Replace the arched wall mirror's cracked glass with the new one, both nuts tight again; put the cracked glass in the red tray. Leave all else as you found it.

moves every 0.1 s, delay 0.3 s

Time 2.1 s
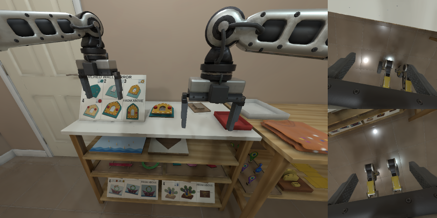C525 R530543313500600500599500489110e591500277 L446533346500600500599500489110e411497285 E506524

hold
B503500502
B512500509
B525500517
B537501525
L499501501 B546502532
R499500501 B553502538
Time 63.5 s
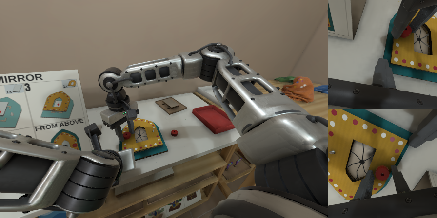C532 R465578321500600500434500425038e536513329 L463582300478574564595500533000e426492245 E463532

R499500500500557500500
R500500500500546500500e498490496
R500500500500533500462
R500500500500518500500
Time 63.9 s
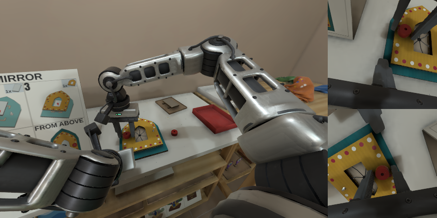C532 R465577321500600500400500504038e536509327 L463582300478574564595500533000e426492245 E463532

hold
hold
hold
hold
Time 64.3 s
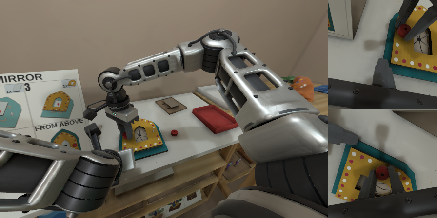C532 R465578321500600500416500554026e535506326 L463582300478574564595500533000e426492245 E463532

R500500501500475500500
R500500500500450500500
R500500501500442500500
R500500500500442500500
R500500501500442500500e501506502
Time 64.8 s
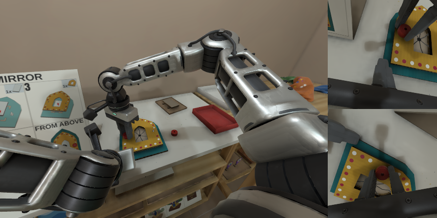C532 R465578321500600500409500541026e535507326 L463582300478574564595500533000e426492245 E463532

R500500500500441500500
R500500500500441500500
R500500500500441500500
R500500500500441500500
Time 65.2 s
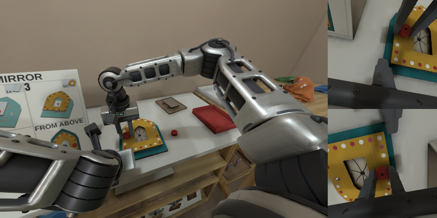C532 R465578321500600500411500455026e536511328 L463582300478574564595500533000e426492245 E463532

R500500500500442500500e501505502
R500500500500442500500
R500500500500441500500
R500500500500441500500
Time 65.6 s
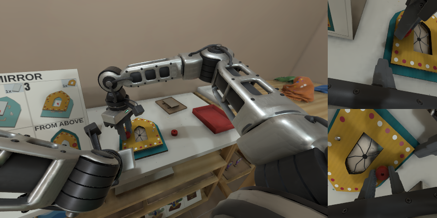C532 R465577321500600500479500402026e536515329 L463582300478574564595500533000e426492245 E463532

R500500500500441500500e501504501
R500500500500441500500
R500500500500441500500
R500500500499441500500
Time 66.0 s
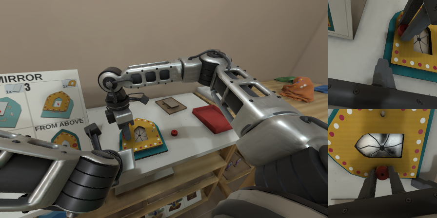C532 R465578321500600500563500422026e536518330 L463582300478574564595500533000e426492245 E463532

R500500500499442500500e500504501
R500500500500442500500
R500500500500441500500
R500500500500441500500
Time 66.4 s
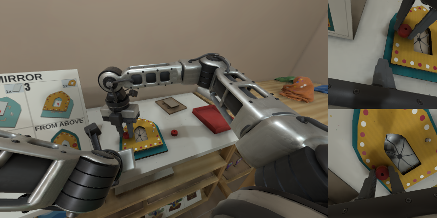C532 R465577321500600500600500501026e537520331 L463582300478574564595500533000e426492245 E463532

R500500500500444500500e500501500
R500500500500457500500
R500500500500473500512
R500500500500487500500
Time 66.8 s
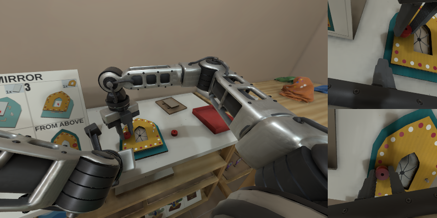C532 R465578321500600500562500578026e537523331 L463582300478574564595500533000e426492245 E463532

hold
hold
R500500500500504500500
R500500500500525500500
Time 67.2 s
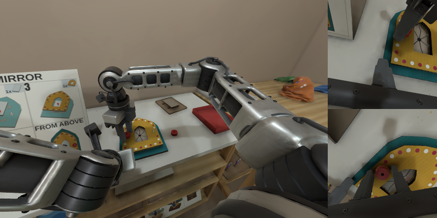C532 R465577321500600500521500598038e537522331 L463582300478574564595500533000e426492245 E463532

R500500501500547500500
R499501501499557500500
R499501500499559500500e500494499
R500500500500559500500
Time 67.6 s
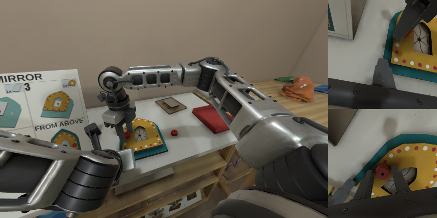C532 R465577321500600501536500593038e537522331 L463582300478574564595500533000e426492245 E463532

R500500500500558500500
R500500500500558500500
R500500500500559500500e500492498
R500500500500559500500
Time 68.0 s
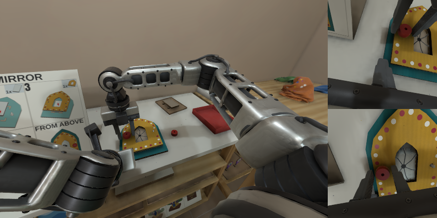C532 R465578321500600500595500531038e537520331 L463582300478574564595500533000e426492245 E463532

R500500500500559500500
R500500500500559500500
R500500500500558500500
R500500500500558500500e500492498
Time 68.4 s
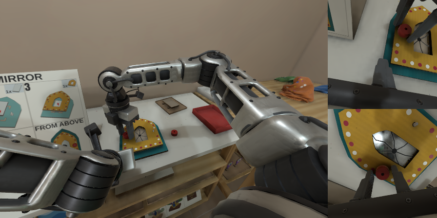C532 R465577321500600500584500446038e537518330 L463582300478574564595500533000e426492245 E463532

R500500500500559500500
R500500500500559500500
R500501500500558500500e499492497
R500501500500558500500
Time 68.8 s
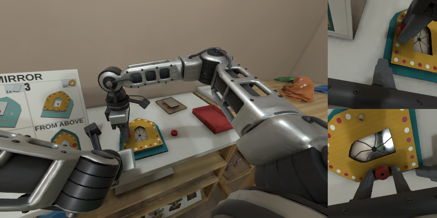C532 R465577321500600500511500401038e536515330 L463582300478574564595500533000e426492245 E463532

R499500501500559500500
R500500501500559500500
R500500500500559500500e499489496
R500500500500559500500
